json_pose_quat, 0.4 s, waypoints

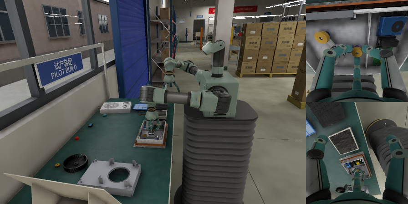R 325 -344 1044, 1 1 -100, -63 78 0, 142, tips 0 -82 147, 71 41 146, -71 41 146. L 433 -54 862, 0 0 -100, 45 -90 0, 29, tips 0 23 146, 20 -10 146, -19 -11 146. Base. Camera 257 1143 1545, 13 -92 -36, -99 -12 -3
{"right": {"position": [0.325, -0.344, 1.044], "rotation": [0.003, -0.334, 0.943, 0.002], "gripper": 0.142, "thumb": [0.000, -0.082, 0.147], "index": [0.071, 0.041, 0.146], "middle": [-0.071, 0.041, 0.146]}, "left": {"position": [0.433, -0.054, 0.862], "rotation": [0.001, -0.973, -0.229, 0.000], "gripper": 0.029, "thumb": [0.000, 0.023, 0.146], "index": [0.020, -0.010, 0.146], "middle": [-0.019, -0.011, 0.146]}, "base": [0.000, 0.000, 0.000]}

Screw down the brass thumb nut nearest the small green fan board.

{"right": {"thumb": [0.000, -0.082, 0.146]}, "left": {"position": [0.432, -0.054, 0.860], "gripper": 0.021, "thumb": [0.000, 0.019, 0.146], "index": [0.016, -0.009, 0.146], "middle": [-0.016, -0.009, 0.146]}}
